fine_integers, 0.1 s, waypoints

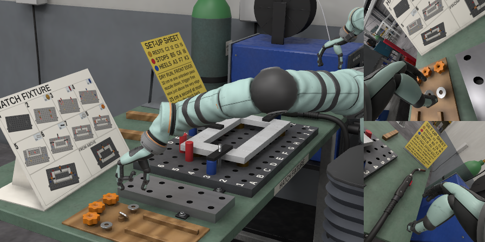R 411 -439 187, 0 0 -100, 100 -8 0, 64, tips 13 1 104, 18 78 105, 3 77 105. L 479 563 53, 0 0 -100, -80 -60 0, 25, tips 13 -14 104, 13 -65 105, 5 -37 63. Base. Camera -351 1454 623, 58 -75 -32, -79 -61 0
41126,-43925,18652,23113,21266,-42,6398,1304,103,10432,1803,7800,10544,302,7721,10485,47855,56263,5302,28085,-14033,-10,2475,1259,-1357,10416,1311,-6522,10509,511,-3662,6279,0,0,0

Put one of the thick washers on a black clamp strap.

41131,-43922,18661,23097,21264,-52,6397,1308,33,10431,1816,7757,10547,402,7724,10482,47907,56357,3281,28125,-14080,21,2503,1279,-1321,10413,1313,-6539,10511,513,-3663,6290,-41,-3,-4
